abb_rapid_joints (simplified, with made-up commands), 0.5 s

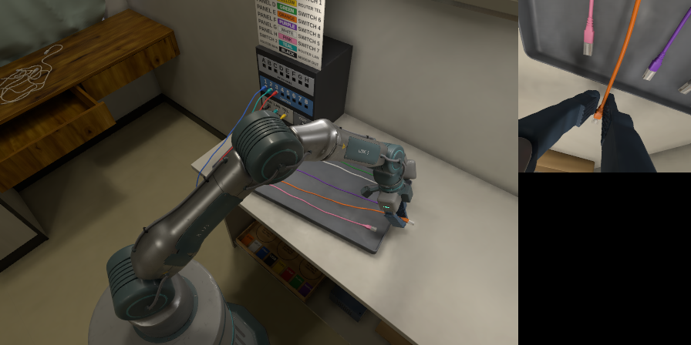R joints 19 48 81 -29 41 77, 666 -305 805, 10 -37 -92, 97 24 1, 10. Torso joints 73. Base. Camera 61 -424 1681, 40 50 -77, 70 -71 -9
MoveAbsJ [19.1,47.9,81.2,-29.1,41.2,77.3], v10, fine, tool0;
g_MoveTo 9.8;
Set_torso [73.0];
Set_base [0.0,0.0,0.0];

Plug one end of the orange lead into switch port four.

MoveAbsJ [16.2,37.4,83.8,-28.3,46.7,73.7], v300, fine, tool0;
g_MoveTo 0.5;
